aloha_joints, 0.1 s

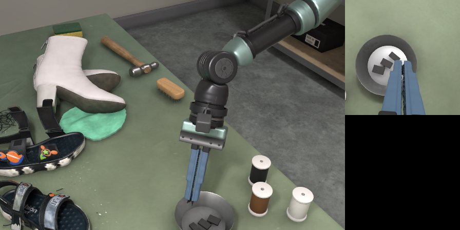R joints 25 -27 -21 97 16 -52 123, 332 128 73, 37 33 -87, 66 -75 1, 2. Torso joints 667. Camera 625 524 646, -41 -67 -62, -86 51 2
[0.438, -0.467, -0.374, 1.687, 0.274, -0.912, 2.154, 0.03, 0.667]

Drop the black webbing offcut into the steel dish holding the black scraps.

[0.448, -0.468, -0.430, 1.613, 0.246, -0.835, 2.192, 0.05, 0.667]
